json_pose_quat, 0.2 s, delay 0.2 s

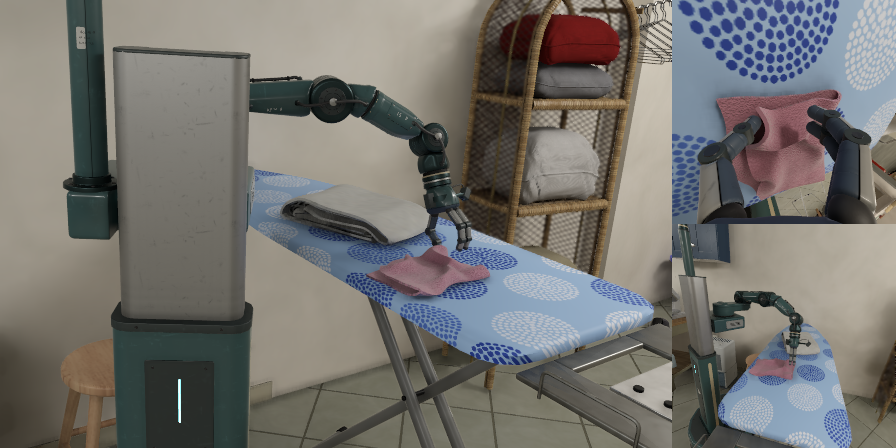R 175 -514 943, -30 -24 -92, -73 -56 39, 47, tips 0 -31 122, 10 30 123, -10 30 123. Camera -1167 -163 1385, 95 -8 -29, -6 -100 6
{"arm": {"position": [0.175, -0.514, 0.943], "rotation": [0.178, 0.880, -0.433, -0.086], "gripper": 0.047, "thumb": [0.000, -0.031, 0.122], "index": [0.010, 0.030, 0.123], "middle": [-0.010, 0.030, 0.123]}}

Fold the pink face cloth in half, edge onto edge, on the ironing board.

{"arm": {"position": [0.174, -0.500, 0.942], "rotation": [0.254, 0.861, -0.424, -0.121], "thumb": [0.000, -0.031, 0.123]}}
